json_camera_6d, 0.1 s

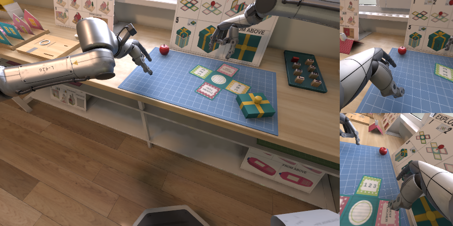R 201 -251 630, -17 74 65, -56 -62 55, 46, tips 12 8 133, 16 93 134, 7 47 80, -11 43 71. L -78 -189 602, 57 46 68, 15 76 -64, 46, tips 12 -8 133, 16 -93 134, 7 -47 80, -11 -43 71. Base. Head -5 51. Camera 398, 0 -63 -77
{"right": {"position": [0.201, -0.251, 0.630], "rotation": [-0.809, 0.274, -0.520, -0.563, -0.619, 0.548], "gripper": 0.046, "thumb": [0.012, 0.008, 0.133], "index": [0.016, 0.093, 0.134], "middle": [0.007, 0.047, 0.080], "ring": [-0.011, 0.043, 0.071]}, "left": {"position": [-0.078, -0.189, 0.602], "rotation": [0.807, -0.465, -0.364, 0.147, 0.756, -0.638], "gripper": 0.046, "thumb": [0.012, -0.008, 0.133], "index": [0.016, -0.093, 0.134], "middle": [0.007, -0.047, 0.080], "ring": [-0.011, -0.043, 0.071]}, "base": [0.000, 0.000, 0.000], "head": [-0.093, 0.882]}

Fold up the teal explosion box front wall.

{"right": {"position": [0.246, -0.233, 0.625], "rotation": [-0.723, 0.301, -0.622, -0.661, -0.562, 0.497], "gripper": 0.046, "thumb": [0.012, 0.008, 0.133], "index": [0.016, 0.094, 0.134], "middle": [0.007, 0.047, 0.080], "ring": [-0.011, 0.043, 0.072]}, "left": {"position": [-0.078, -0.189, 0.603], "rotation": [0.807, -0.465, -0.364, 0.147, 0.755, -0.638], "gripper": 0.045, "thumb": [0.011, -0.009, 0.133], "index": [0.016, -0.093, 0.134], "middle": [0.007, -0.047, 0.081], "ring": [-0.011, -0.043, 0.071]}, "base": [0.000, 0.000, 0.000], "head": [-0.093, 0.882]}
